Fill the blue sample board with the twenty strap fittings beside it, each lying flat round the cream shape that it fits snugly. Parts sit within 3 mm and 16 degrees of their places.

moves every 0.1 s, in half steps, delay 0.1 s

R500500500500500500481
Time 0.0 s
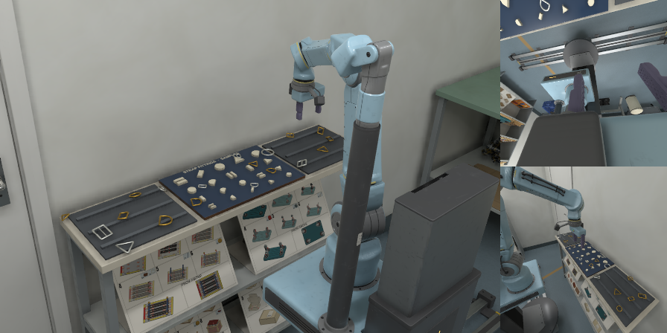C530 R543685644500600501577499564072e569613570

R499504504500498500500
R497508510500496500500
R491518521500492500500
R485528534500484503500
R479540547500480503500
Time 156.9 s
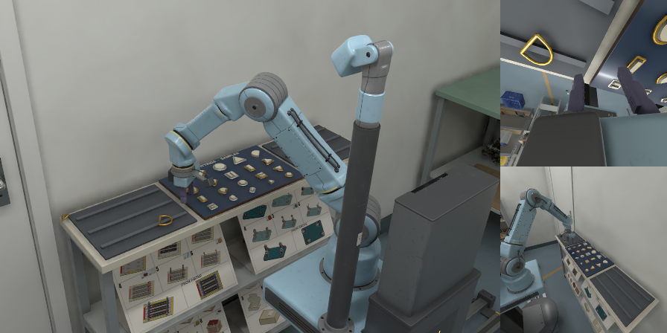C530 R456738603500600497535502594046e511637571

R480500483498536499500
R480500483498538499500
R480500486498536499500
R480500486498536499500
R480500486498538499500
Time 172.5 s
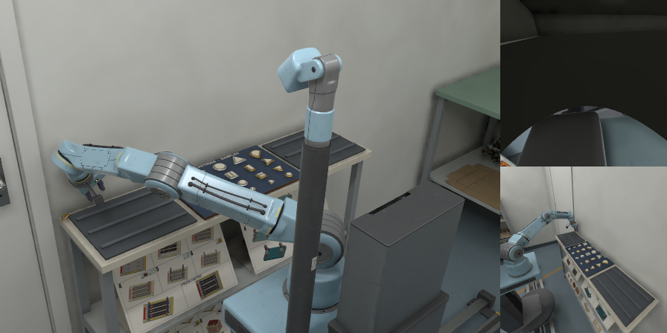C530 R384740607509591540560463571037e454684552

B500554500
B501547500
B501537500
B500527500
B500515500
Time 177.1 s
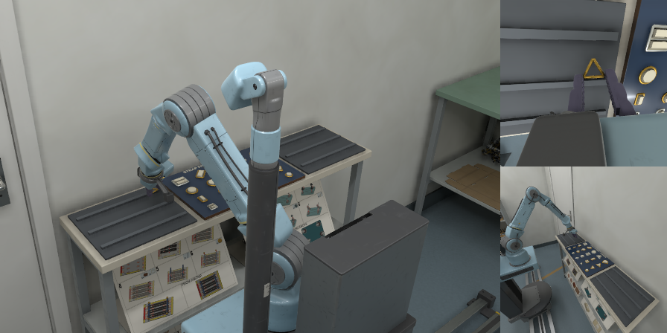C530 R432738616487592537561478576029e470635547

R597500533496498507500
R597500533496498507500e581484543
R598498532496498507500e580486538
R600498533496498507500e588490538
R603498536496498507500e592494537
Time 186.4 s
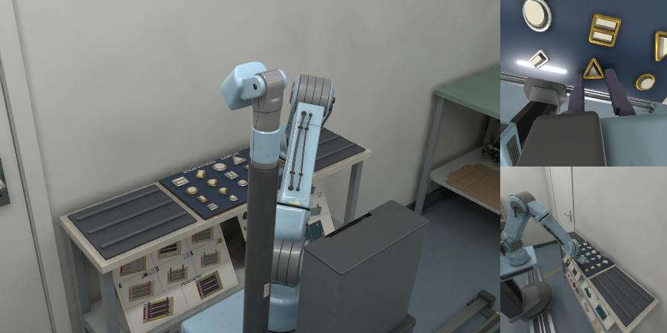C530 R523745646470593521546495589029e541639580

hold
R500506500
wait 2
R500502500
R500498500
R501496498
R501498498
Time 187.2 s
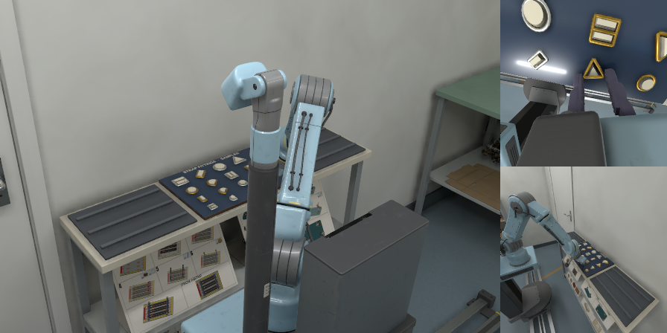C530 R523746646470593521546495589029e542639580

R501502498
R500506500
R500506500
R500504500
hold
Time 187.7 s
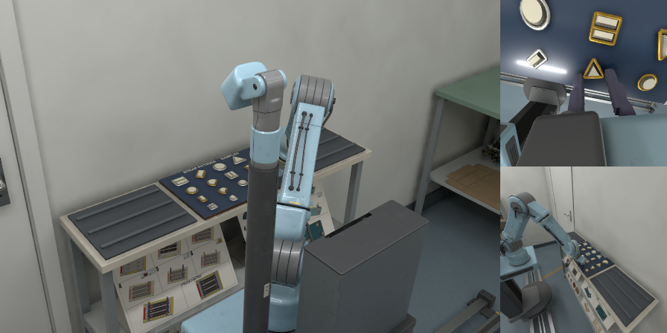C530 R523746646470593521546495589029e542640580

hold
R500502500500500500510
R500502500500500500507
hold
hold
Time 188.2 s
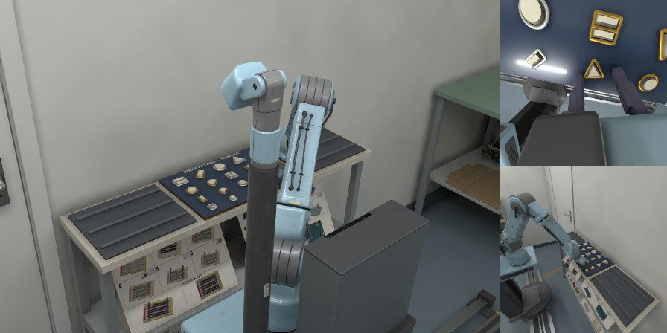C530 R523747646470593521546495589037e542640580

R498496499
R497492497
R497482495500502500500
R498470493497502500500e481480482
R497460485494506498536
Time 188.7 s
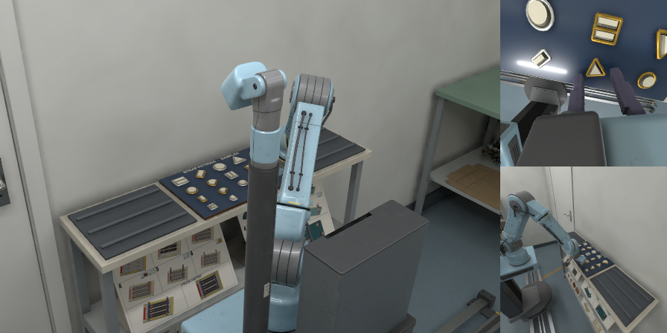C530 R523744645470593521547495588036e541638579

R492452472491510492500
R486448457488516490500
R482448446485520487500
R481450441483522483500
R480450439481524482500
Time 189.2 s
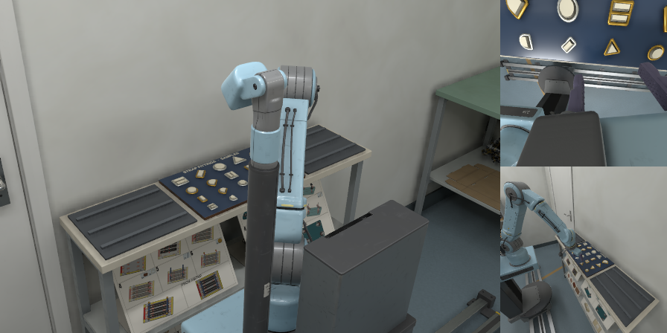C530 R520730635480597514559500581072e529629568

R481450441481524482500
R481448441484524482500
R484452448486520483500
R487460459487516487500
R493468474492512491500
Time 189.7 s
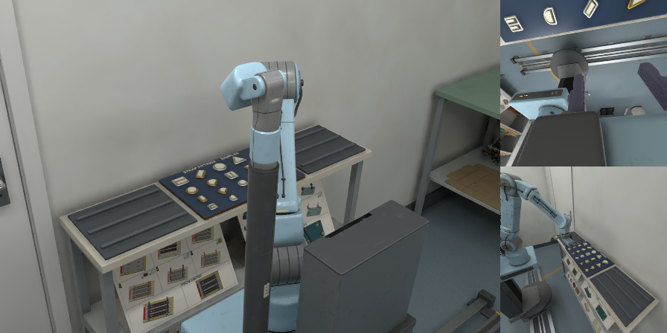C530 R515717620497600503574500567072e518620552

R496476486
R498488496
hold
hold
hold
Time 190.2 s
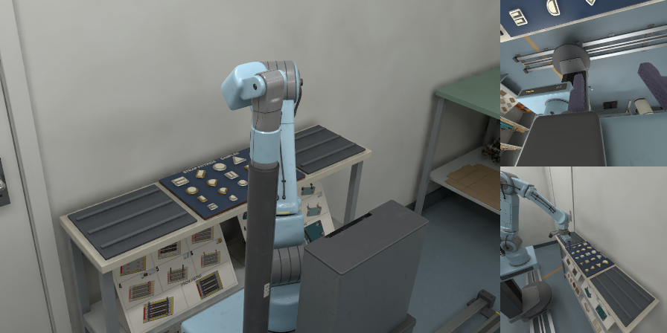C530 R514713617500600501577499564072e517619548

hold
hold
hold
hold
hold
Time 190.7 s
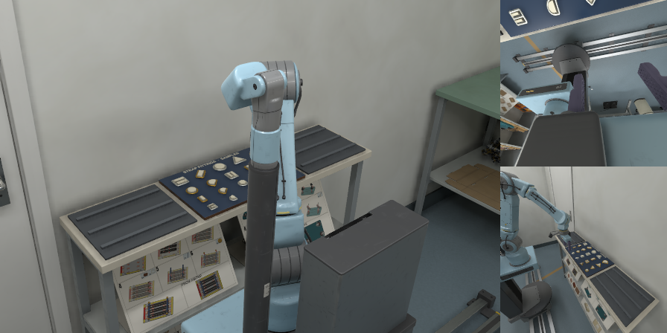C530 R514713617500600501577499564072e517619548

hold
hold
hold
hold
hold
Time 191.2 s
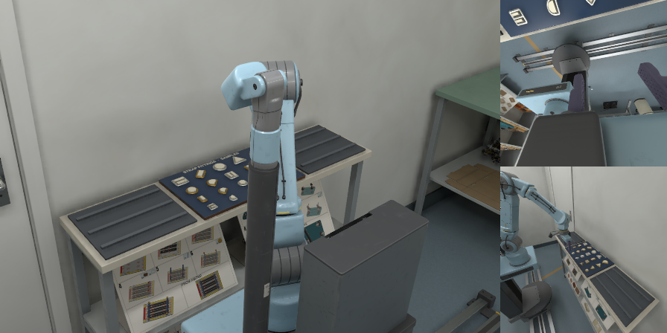C530 R514713617500600501577499564072e517619548

done
